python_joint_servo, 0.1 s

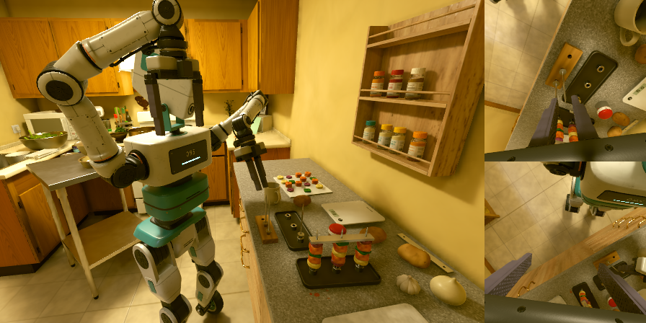R joints 169 24 -128 75 -26 115 -139, 323 -185 1383, 0 0 -100, 0 100 0, 128. L joints 139 37 -114 126 -79 65 -110, 417 102 1107, 41 -10 -91, 26 97 1, 26. Torso joints 391. Base. Camera 779 -590 1487, -51 79 -33, 84 54 -2
right.servo_j([2.949, 0.412, -2.233, 1.301, -0.448, 2.009, -2.431])
right.gripper.move(0.128)
left.servo_j([2.420, 0.638, -1.996, 2.208, -1.375, 1.142, -1.916])
left.gripper.move(0.026)
torso.move(0.391)
base.move(0.000, 0.000, 0.000)

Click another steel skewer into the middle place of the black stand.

left.servo_j([2.405, 0.632, -2.003, 2.205, -1.388, 1.133, -1.912])
